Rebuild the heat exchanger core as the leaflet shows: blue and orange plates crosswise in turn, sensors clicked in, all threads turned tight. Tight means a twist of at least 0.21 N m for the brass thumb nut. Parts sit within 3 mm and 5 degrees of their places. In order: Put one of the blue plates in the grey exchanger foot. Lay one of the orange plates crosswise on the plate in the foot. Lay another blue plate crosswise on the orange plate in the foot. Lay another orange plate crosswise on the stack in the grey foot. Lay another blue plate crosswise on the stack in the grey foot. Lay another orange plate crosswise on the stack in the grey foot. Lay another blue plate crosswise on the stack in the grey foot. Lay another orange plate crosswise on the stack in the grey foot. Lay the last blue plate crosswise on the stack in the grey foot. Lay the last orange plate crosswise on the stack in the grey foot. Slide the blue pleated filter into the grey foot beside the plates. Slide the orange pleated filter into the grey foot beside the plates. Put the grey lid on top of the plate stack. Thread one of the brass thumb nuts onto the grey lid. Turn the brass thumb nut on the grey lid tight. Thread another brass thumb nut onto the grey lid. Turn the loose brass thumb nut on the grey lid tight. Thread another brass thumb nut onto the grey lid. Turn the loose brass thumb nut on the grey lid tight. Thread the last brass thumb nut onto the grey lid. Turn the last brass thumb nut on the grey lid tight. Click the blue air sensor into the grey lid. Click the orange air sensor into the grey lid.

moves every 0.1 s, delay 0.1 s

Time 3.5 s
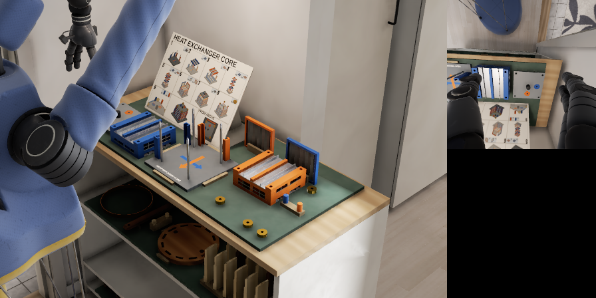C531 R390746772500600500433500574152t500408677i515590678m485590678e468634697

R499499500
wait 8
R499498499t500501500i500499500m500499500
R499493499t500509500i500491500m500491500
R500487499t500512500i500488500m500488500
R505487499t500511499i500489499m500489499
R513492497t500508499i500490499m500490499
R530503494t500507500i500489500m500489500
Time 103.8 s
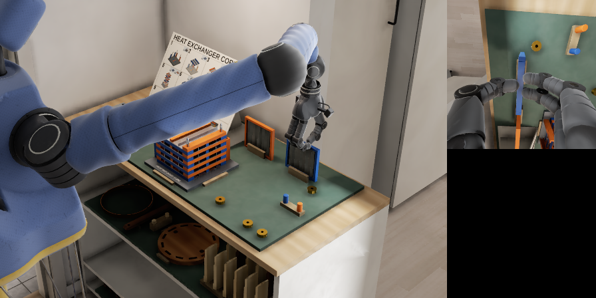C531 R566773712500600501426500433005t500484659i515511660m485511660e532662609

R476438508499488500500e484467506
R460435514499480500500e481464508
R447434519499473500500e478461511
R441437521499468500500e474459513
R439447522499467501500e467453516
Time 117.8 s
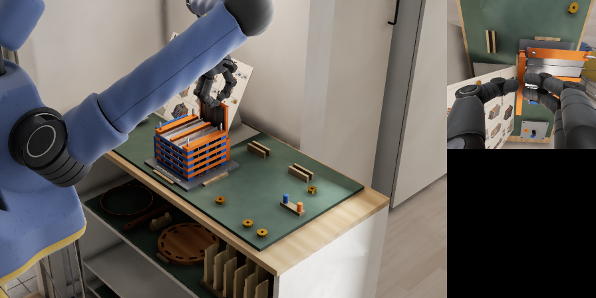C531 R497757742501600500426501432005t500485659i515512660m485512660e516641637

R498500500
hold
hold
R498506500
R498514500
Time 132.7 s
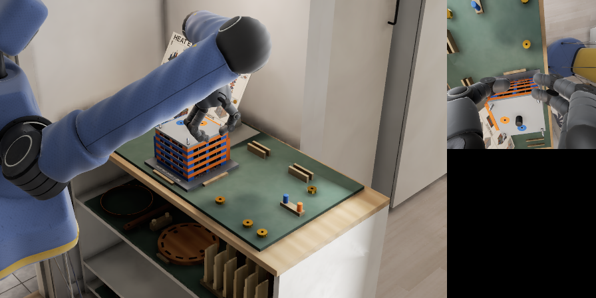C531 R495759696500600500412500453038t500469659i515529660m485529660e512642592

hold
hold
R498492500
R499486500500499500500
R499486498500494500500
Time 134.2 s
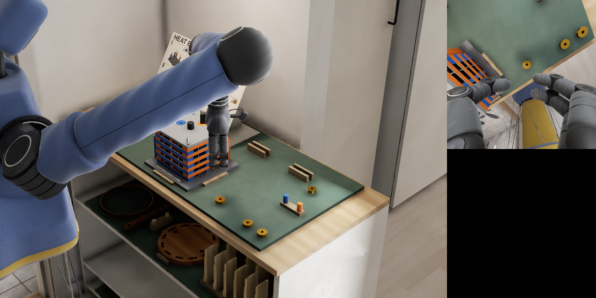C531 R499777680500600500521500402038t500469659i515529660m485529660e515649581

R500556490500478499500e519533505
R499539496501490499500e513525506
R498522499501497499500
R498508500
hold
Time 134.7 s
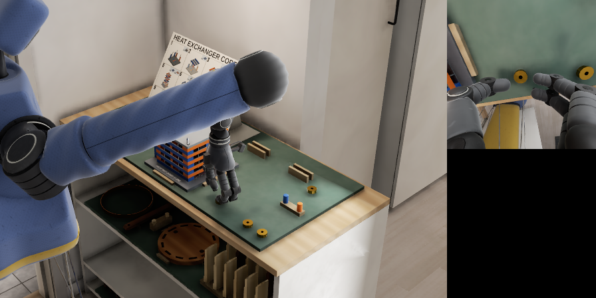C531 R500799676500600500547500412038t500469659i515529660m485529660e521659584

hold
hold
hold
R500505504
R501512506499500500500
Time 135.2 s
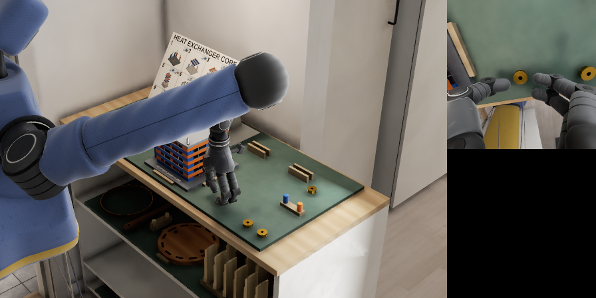C531 R500800677500600500547500412038t500469659i515529660m485529660e521660585

R501516505
R500514502
R499507500
R498501500
hold
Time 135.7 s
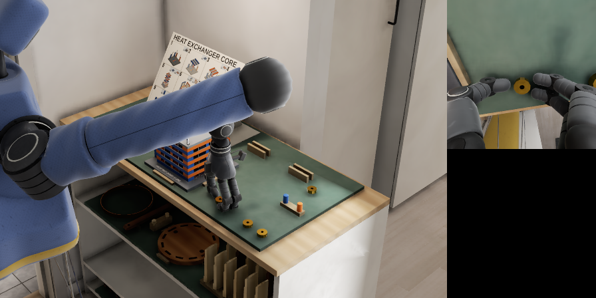C531 R501806678500600499547500412038t500469659i515529660m485529660e523664588

hold
Rt500507500i500496500m500496500
Ri500495500m500495500
Rt500506500i500495500
Rt500503500i500495500m500495500
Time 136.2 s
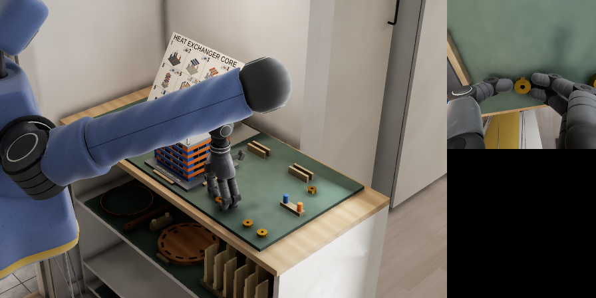C531 R500806678500600500547500412028t500475659i515525660m485525660e523664588

Ri500495500m500495500
Rt500502500i500495500m500495500
Rt500503500i500495500m500495500
Rt500498500i500495500m500501500
Rt500500499i500499499m500499499
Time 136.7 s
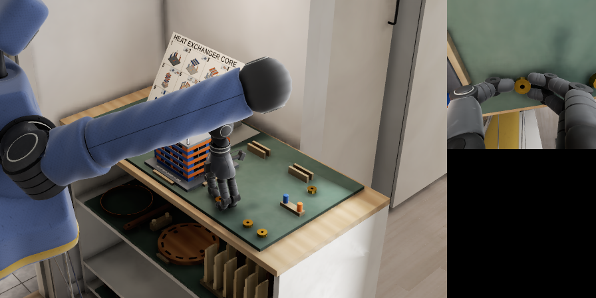C531 R500806678500600500547500412022t500475659i515519661m485521660e523664588

Rt500503497i500498498m500497498
Rt500506497i500498498m500496498
Rt500504498i500498499m500497499
R499497500t500504499m500497499
R499496500
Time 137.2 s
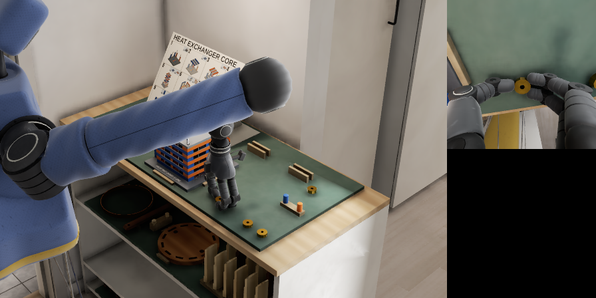C531 R501806678500600500547500412020t500477658i515519660m485520659e523664588

R498495500t500505499i500496499m500496499
R498492500m500495499
R498487501500499500500
R497472503500497500500e492483493
R494457506500492500500e487474493
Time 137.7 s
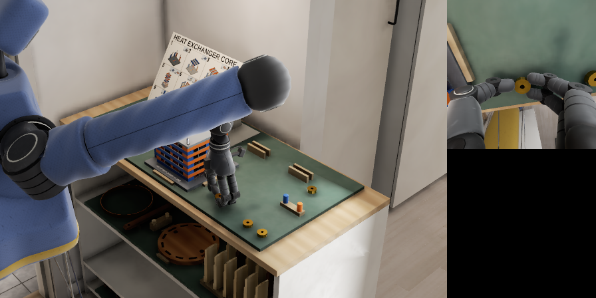C531 R500797678500600500550500413020t500477659i515519660m485520660e521660586

R487446513500480500500i500495498m500495498e482466499
R480443521500467500500t500506497e479462508
R475442526499458500500i500494497m500494497e477459514
R472445529499455501500t500507497e476462517
R471456529499453501500m500493497e479468521
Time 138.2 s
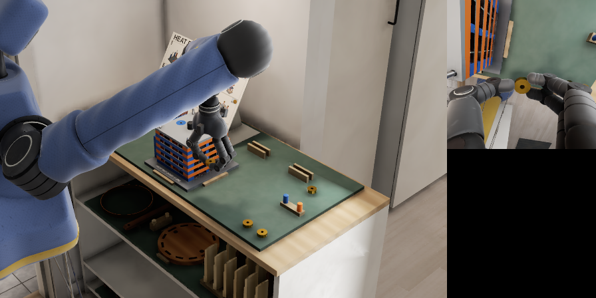C531 R490772688501600500589499454019t500477658i515519660m485519660e510639591

R472470528500453501500e482476524
R474484527500456501500
R476494524500461501500
R483499517500473500500
R490499509500485500500
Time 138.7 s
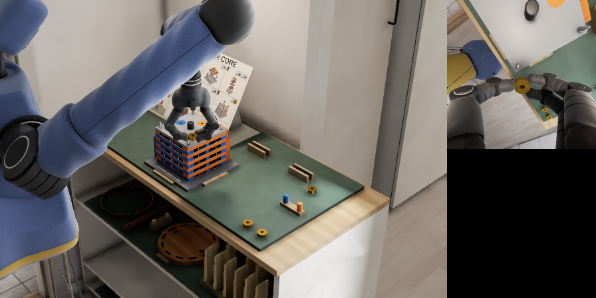C531 R478764700500600499597500524019t500477658i515518660m485519660e502630604

R495498503500494500500
hold
hold
hold
R497500504500496501500
R496501507500491501500
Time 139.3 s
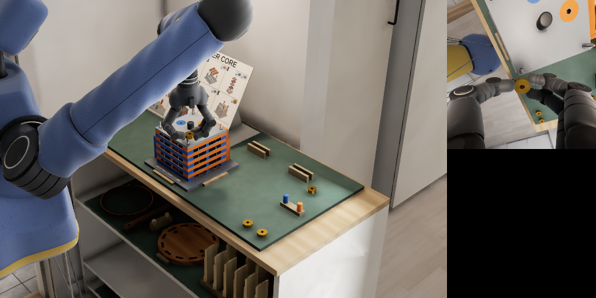C531 R477764701500600500595500530019t500477658i515518660m485519660e502630605

R495501510501486500500e498499509
R495501511501484500500
R495502508500488500500
R497505503500495500500
R499507501
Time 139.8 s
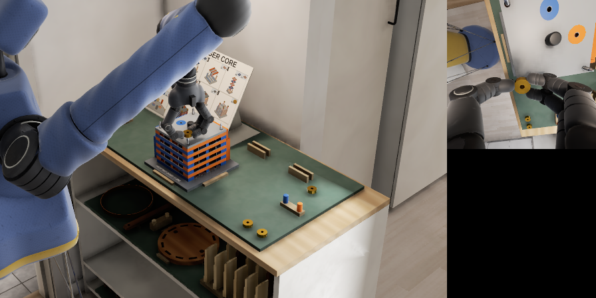C531 R475765705499600500587501550019t500477658i515518660m485519660e502630610

R499508500
R499508501
R498509501
R498506501500505500500
R499502501500512500500
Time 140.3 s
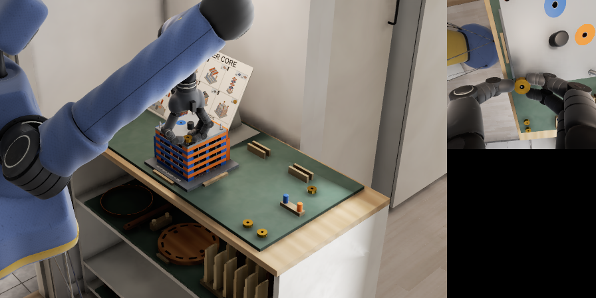C531 R475770705499600500587501549019t500477658i515518660m485519660e504633611

R499499501500522499500
R499499501500531499500e504505500
R499499501500541500500
R499499501500547500500e507510498
R499499501500550500500
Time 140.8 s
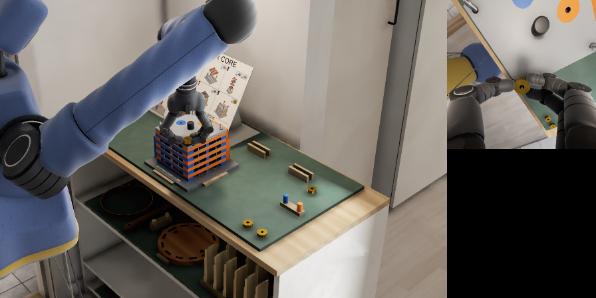C531 R475770705500600500600500498019t500477659i515518659m485519660e506636611

R499499501500551500500e507510498
R499499500500551500500
R498499500500549500500
R498499500500549500500e507510499
R498499501500550500500
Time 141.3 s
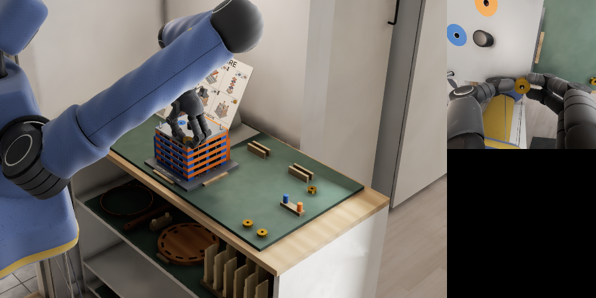C531 R475770705500600500560501420019t500477659i515518659m485519660e510641610

R498499501500550500500e506510500
R498499501500550500500
R498499501500551500500e506510500
R498499501500550500500
R498499501500551500500e505509499
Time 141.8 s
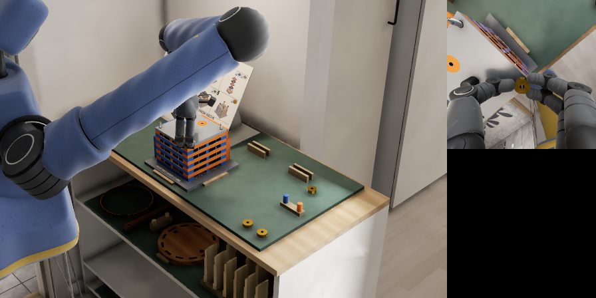C531 R476770705500600501464500407019t500477659i515518659m485519660e513645609

R498499501499550500500
R498499501499550500500
R498499501500549500500e506511500
R498499501500549500500
R498499501500549500500e504508500
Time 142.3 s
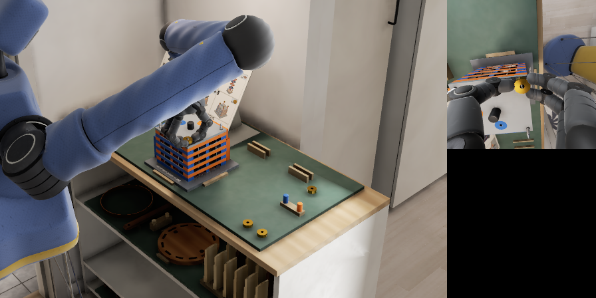C531 R476770705499600500407500462019t500477659i515518659m485519660e515650609

R498499502500548500500
R498499502499548500500
R499499501499549500500i500495499e504508501
R499499502499549500500
R498499502500548500500
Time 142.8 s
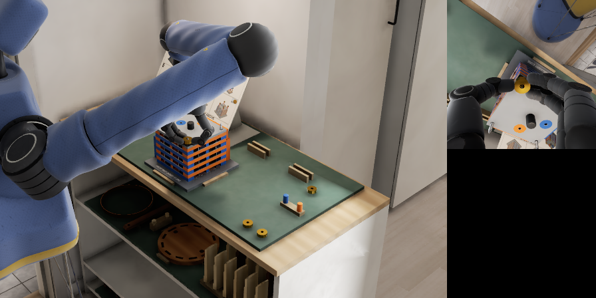C531 R476770705500600500412500548019t500477659i515518660m485519660e517653609

R499499501500548500500e504509499
R499499501500548500500
R499499501500549500500e503507500
R499499501500549500500
R499499501499549500500
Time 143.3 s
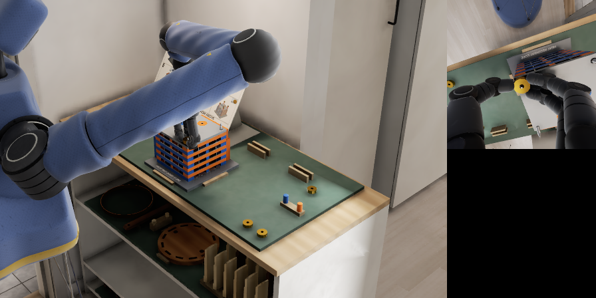C531 R476770705500600501490499600019t500477659i515518660m485518660e519657609

R499499501499549500500e504508500
R499499501500549500500
R499499501500541500500
R499499501500523500500
hold
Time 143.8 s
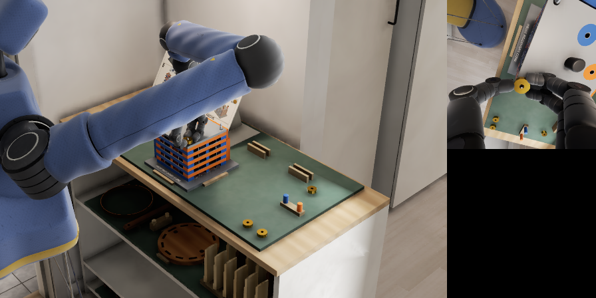C531 R475770705499600500559500581019t500477659i515518660m485518660e521661609

hold
R499499501500497500500t500507497i500496499e496492499
R499499501500494500500t500503499i500498499m500498499e492485499
R499498500500488499500t500499500i500501500m500501500e490481499
R500498500500479500500t500498500i500502500m500502500
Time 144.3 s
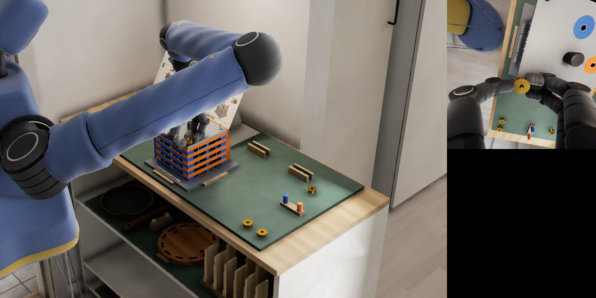C531 R475770705500600500556500583020t500476659i515518660m485518660e518655609

R499498501500466500500t500497500i500503500m500503500e496491498
R500498500500456500500t500496500i500504500m500504500
R499497500500450500500t500495500i500507500m500507500e495491499
R498498501500449500500t500497499
R498498501500450500500t500500499e496493500
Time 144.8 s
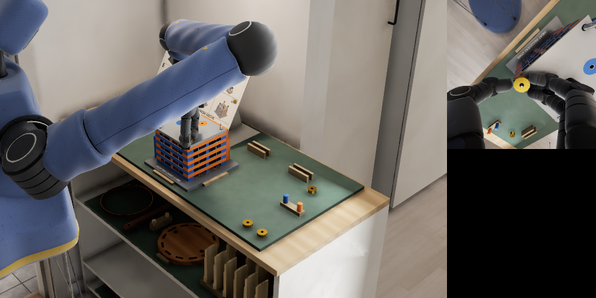C531 R476770705499600500488500599031t500471659i515524660m485524660e516650609

R499499500500450500500
R499499501500450500500e496493499
R499499501500450500500
R499498501500450499500
R498498501500449500500e496493499
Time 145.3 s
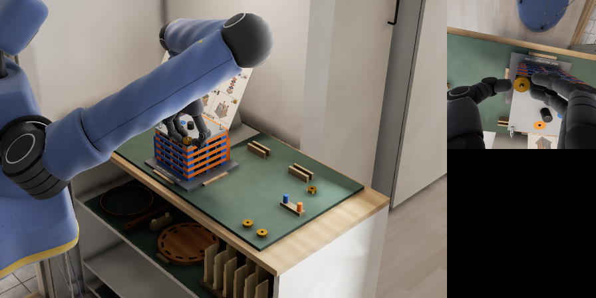C531 R476770705499600500414500551033t500471658i515527661m485527660e513647609

R498499501500450500500
R498499501500451500500e495492499
R499499500500453500500e500499498
R499498500500453500500
R498499500500452500500
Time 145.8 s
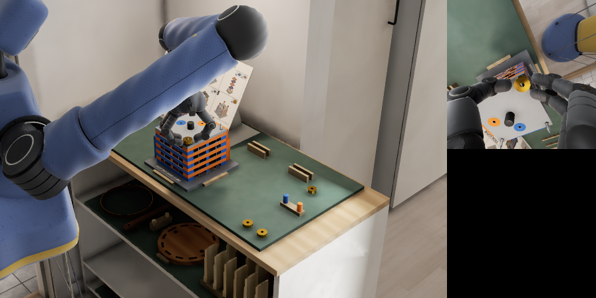C531 R476770705499600500406499465033t500471658i515527661m485527660e512644610

R498499501501450500500
R498499501501450500500e496494499
R498499500500450500500
R498499500500450499500
R498499501500449499500e495493500
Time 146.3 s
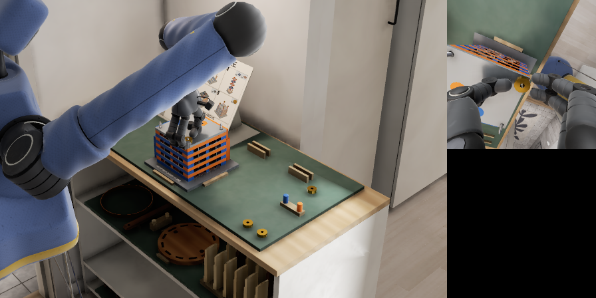C531 R475770705499600500470500405033t500471658i515527661m485527660e509640610

R499498501500450500500
R499498500500450500500e494492499
R499499500500450500500
R498499500500449500500e494491500
R498499500500450500500
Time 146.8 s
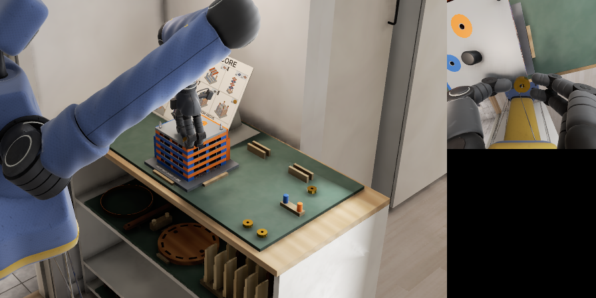C531 R475770705500600500558500419033t500471658i515527661m485527660e505635611

R499498500500450500500e495492499
R499498500500450500500
R499499501500450500500e494492500
R499500500500450500500
R498500500500449500500e494493501
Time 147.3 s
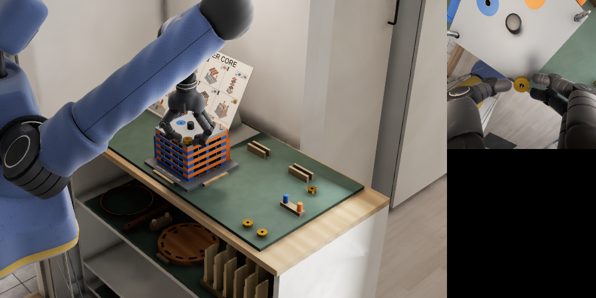C531 R475770705500600500600500505033t500471658i515527661m485527660e502631612

R499500500500453500500
R499500501500470500500
hold
R499499500
R498499500500500500500
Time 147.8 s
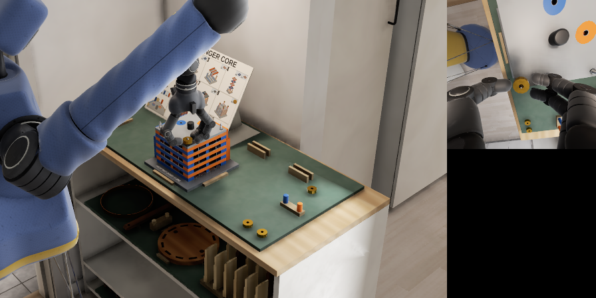C531 R476770705500600500587500549033t500471658i515527661m485527660e500629612

R498499500
hold
Rt500506500i500495499m500496500
R499499501500501500500t500507500m500495500
R499499500500503500500i500495499
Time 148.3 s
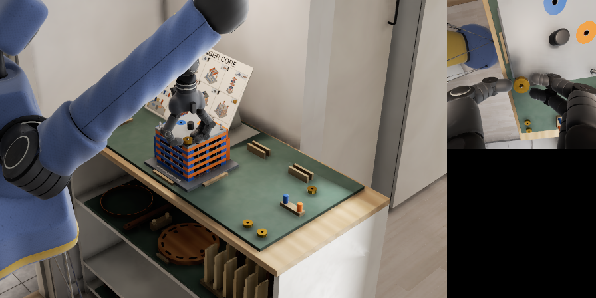C531 R475770705500600500588500548025t500475659i515523660m485523660e500629612

R499498500500503500500t500499500i500495500m500495500
R499499501500503500500i500495500m500495500
R499499501500503500500i500496500m500495500e500500500
R499499501500505500500i500495500m500495500
R498499500500511500500t500502499i500499500m500500499
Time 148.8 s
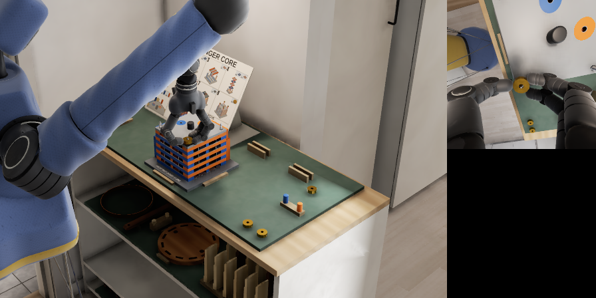C531 R476770705499600500591500542022t500474659i515518660m485518660e500629612

R498499500500519500500t500506498i500498499m500498499
R498499500500532500500t500508497i500497498m500496498
R498499501500543500500i500496498m500495498e507508498
R498499501500549499500t500508497i500494497m500493497
R498499501500551499500
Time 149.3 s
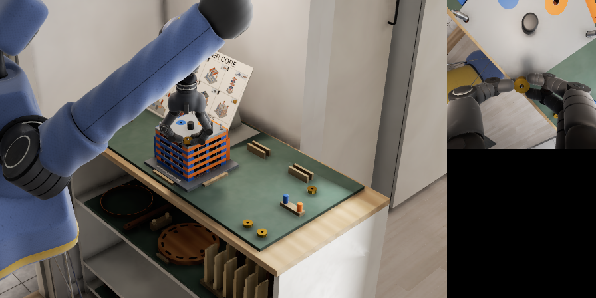C531 R475770705500600500596500473019t500477658i515518660m485518660e503632611

R498499501500551500500e509511497
R499498501500550500500
R498498501500550500500e507509499
R498499501500550500500
R498499501500550500500e508510498
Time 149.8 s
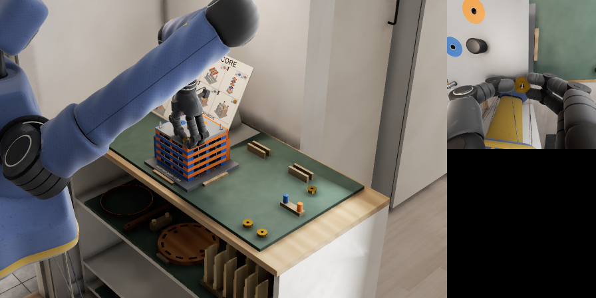C531 R475770705500600500545500411019t500477658i515518660m485518660e507637610

R498499501500550500500
R498498501500551500500e507510499
R498499501500551500500
R498499501499550500500e506509499
R498498501499550500500
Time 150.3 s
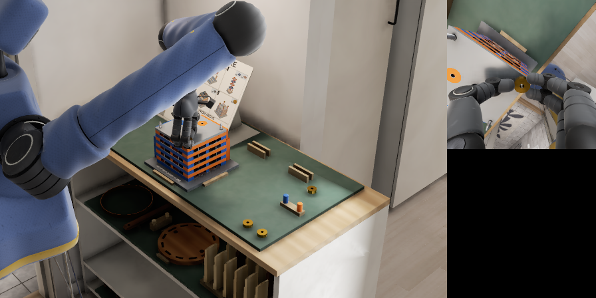C531 R476770705500600500449500414019t500477658i515518660m485518660e510641610

R498499501500550500500e506509499
R499499501500551500500
R498498501500550500500
R498499501500550500500e506510499
R499499501500550500500
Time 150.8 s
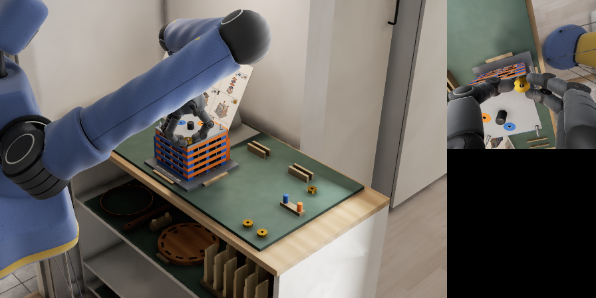C531 R476770705499600501402500480018t500477659i515518660m485517660e513646609

R498498501499550500500
R498499501499551500500e505509500
R499499501500550500500
R498498501500550499500e505508498
R499499501500551500500
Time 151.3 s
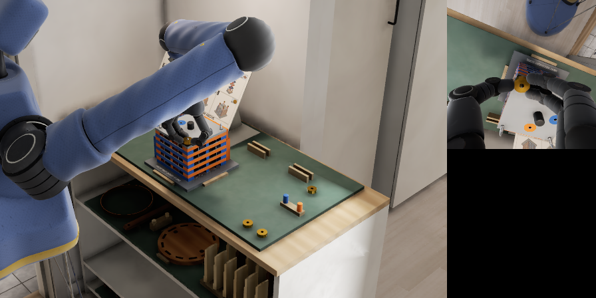C531 R476770705500600501424500565019t500477659i515517660m485517660e516650609

R499499501499551500500e505508499
R499498501500551500500
R498498501500550500500e504507499
R498499500500550500500
R498499501500550500500e505508499
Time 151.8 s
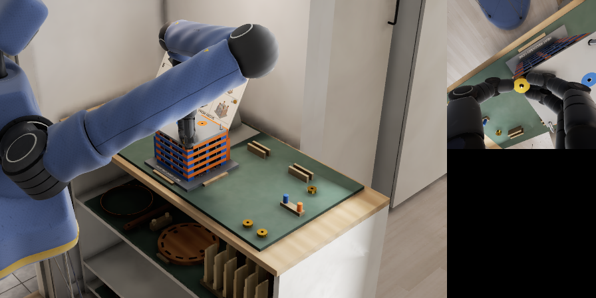C531 R476770705500600500506500600019t500476659i515517660m485517660e518654609

R498498501500551500500
R498498501500545500500
R499499501500526500500
R499498501500508500500
R498498501500501500500e499498498
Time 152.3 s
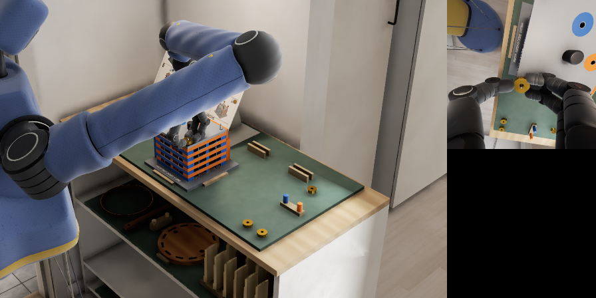C531 R476770705500600500561500579019t500476659i515517660m485517660e520658609

hold
hold
R499498501500497500500t500505498i500496499m500496499e498496499
R499498501500494500500t500501500i500499500m500499500e494488499
R498498501500487499500t500499500i500501500m500501500e490482499
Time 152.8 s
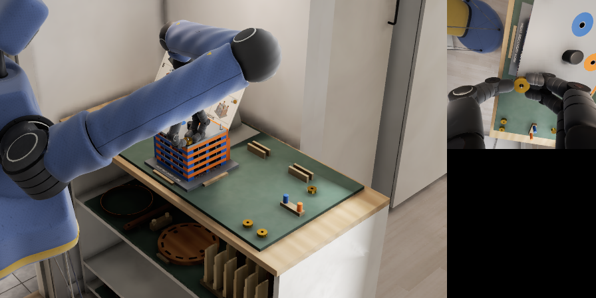C531 R476770705500600500557500582020t500475659i515518660m485517660e518654609

R498498500500479500500t500498500i500502500m500503500
R499497500500467500500t500497499i500504499m500504499e495492498
R500497500500457500500t500495499i500507499m500507499
R499498500500452500500i500508500m500507500e495492500
R498499501500451500500t500499500
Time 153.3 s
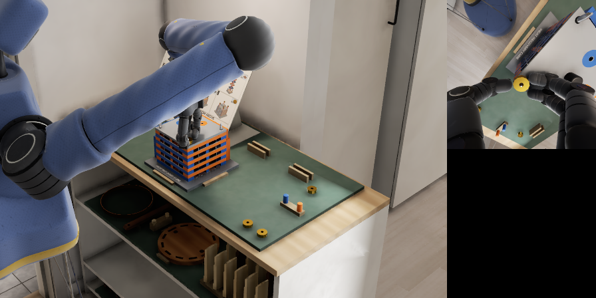C531 R476770705500600500500500600032t500470658i515524660m485525659e514648609

R499499501500451500500i500503500e496493500
R499499501500451500500
R499499501500451500500t500501500
R499499500500452499500e496493499
R499499500500453499500
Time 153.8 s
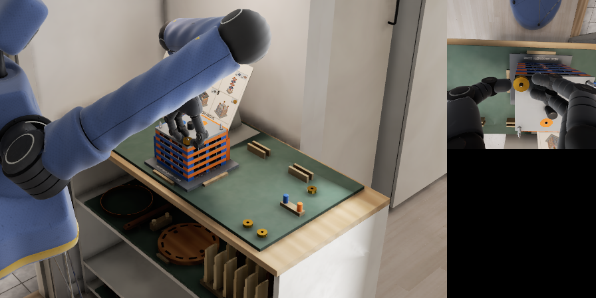C531 R476770705500600500418500557033t500471658i515527660m485527660e512644609

R498498501500453500500e501501499
R498498501500452500500
R499499501500452500500
R498499501500451500500e496494500
R498499501500451500500
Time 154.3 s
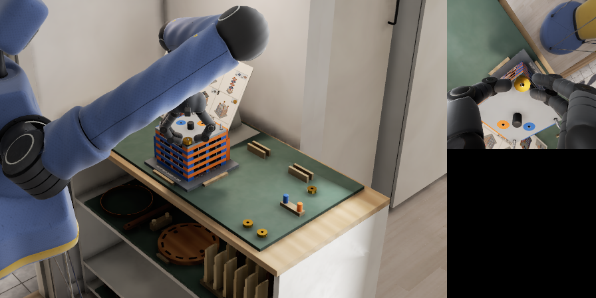C531 R476770705499600500402499482033t500471658i515527660m485527660e511642610

R498499500500451499500e494492500
R498499500500452500500
R498498501500451500500e495492500
R499498500500451500500
R499499500500451500500e494492500
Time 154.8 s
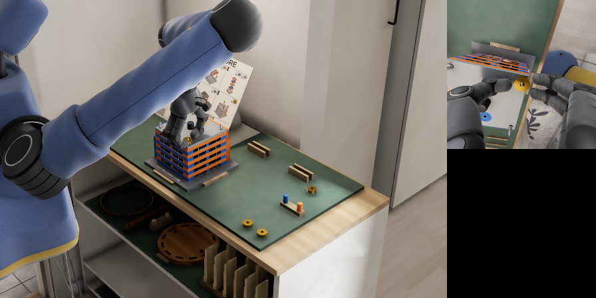C531 R475770705500600500461500408033t500471658i515527660m485527660e508638610

R499499500500451500500
R498498501501452500500
R498499501501452500500e495492500
R499499500500451499500
R498498500500451499500
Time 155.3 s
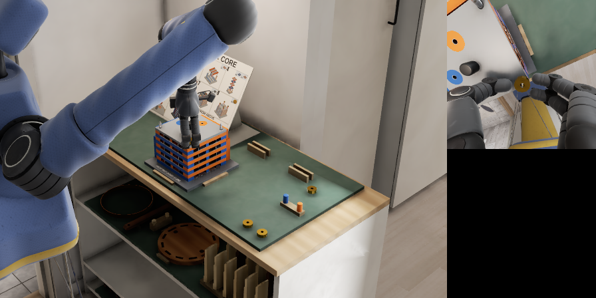C531 R475770705500600500547500412033t500471658i515527660m485527660e504633611

R498499500500451500500e494494500
R499499500500451500500
R499499500500451500500
R499499500500451500500e494492501
R499499500500452500500
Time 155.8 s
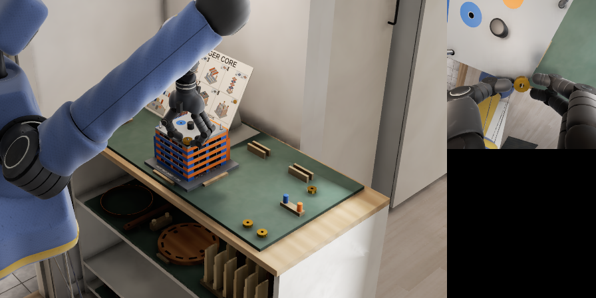C531 R476770705500600500596500472033t500471658i515527660m485527660e500629612

R498498501500451500500
R498499500500451500500e493493501
R499500500500452500500
R499500500500466500500
R499500501500484500500
